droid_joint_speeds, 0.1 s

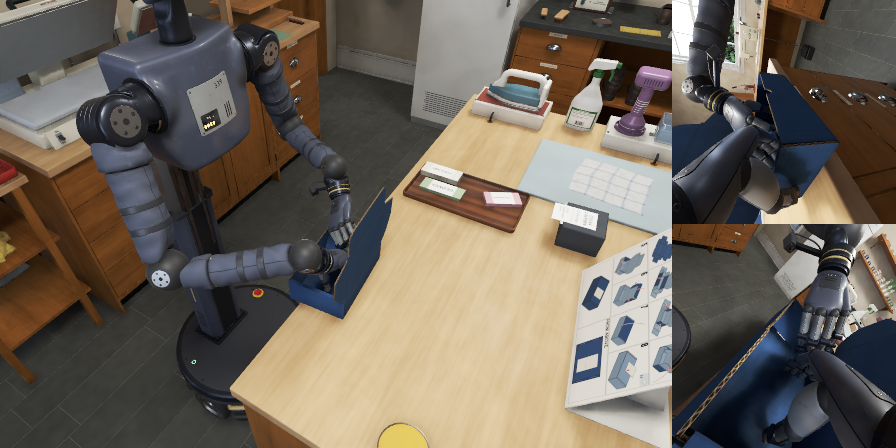R joints 20 15 -34 92 53 -74 -69, 468 -28 897, 20 4 -98, -13 99 1, 85, tips 13 -2 125, 20 98 125, 4 98 125, -12 99 122, -28 99 105. L joints -6 24 -24 115 36 -46 -74, 450 96 921, 67 2 -74, -7 100 -4, 42, tips 15 -19 124, 20 -78 125, 4 -75 125, -12 -74 122, -28 -75 109. Torso joints 847. Base. Camera 870 -669 1799, -39 62 -68, 85 52 -1

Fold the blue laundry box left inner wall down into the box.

[0.00, 0.00, 0.00, -0.02, 0.00, 0.01, -0.01, 0.10, 0.000, 0.000, 0.000, 0.000, 0.000, 0.000, 0.000, 0.000, 0.000, 0.000, 0.000, 0.000, 0.000, 0.000, 0.000, 0.10, -0.16, -0.13, -0.01, -0.59, -0.43, 0.12, 0.65, 0.000, 0.000, 0.000, 0.000, 0.000, 0.000, 0.000, 0.000, 0.000, 0.000, 0.000, 0.000, 0.000, 0.000, 0.000, 0.004, 0.000, 0.000, 0.00]
